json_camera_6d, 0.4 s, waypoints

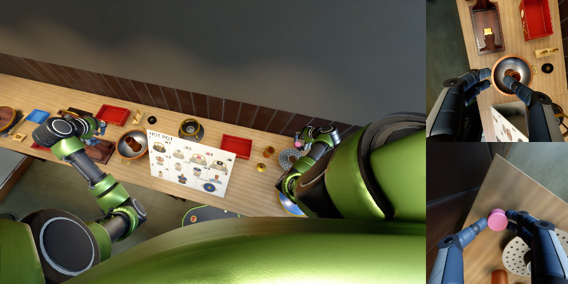R 512 12 978, 0 45 89, 34 84 -42, 29, tips 0 -24 145, 12 22 146, -12 22 146. L -510 -25 723, -30 26 92, 50 -78 38, 21, tips 0 19 145, 12 -18 147, -12 -18 147. Base. Camera 907, 0 -44 -90
{"right": {"position": [0.512, 0.012, 0.978], "rotation": [0.940, -0.307, 0.150, 0.342, 0.840, -0.420], "gripper": 0.029, "thumb": [0.000, -0.024, 0.145], "index": [0.012, 0.022, 0.146], "middle": [-0.012, 0.022, 0.146]}, "left": {"position": [-0.510, -0.025, 0.723], "rotation": [-0.813, -0.573, -0.099, 0.501, -0.777, 0.382], "gripper": 0.021, "thumb": [0.000, 0.019, 0.145], "index": [0.012, -0.018, 0.147], "middle": [-0.012, -0.018, 0.147]}, "base": [0.000, 0.000, 0.000]}

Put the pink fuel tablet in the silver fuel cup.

{"right": {"position": [0.496, 0.002, 0.955], "rotation": [0.927, -0.337, 0.166, 0.376, 0.828, -0.416], "gripper": 0.014, "thumb": [0.000, -0.017, 0.143], "index": [0.012, 0.016, 0.144], "middle": [-0.012, 0.016, 0.145]}, "left": {"position": [-0.510, -0.025, 0.723], "rotation": [-0.813, -0.573, -0.099, 0.501, -0.777, 0.381], "gripper": 0.021, "thumb": [0.000, 0.019, 0.146], "index": [0.012, -0.018, 0.147], "middle": [-0.012, -0.018, 0.147]}, "base": [0.000, 0.000, 0.000]}
